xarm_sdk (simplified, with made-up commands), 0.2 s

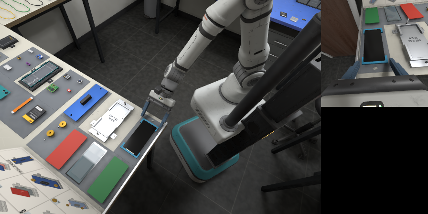R 87 483 28, -37 62 -69, 86 51 0, 88. Base. Camera -217 654 700, 44 -30 -85, -46 -88 7
arm.set_servo_cartesian([87.4, 483.2, 27.6, -179.8, -46.2, 120.3])
arm.set_gripper_position(680)
base.move(0.0, 0.0, 0.0)

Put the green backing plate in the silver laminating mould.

arm.set_servo_cartesian([68.2, 516.3, 40.5, -179.9, -46.2, 120.3])
base.move(0.1, 0.0, 0.0)
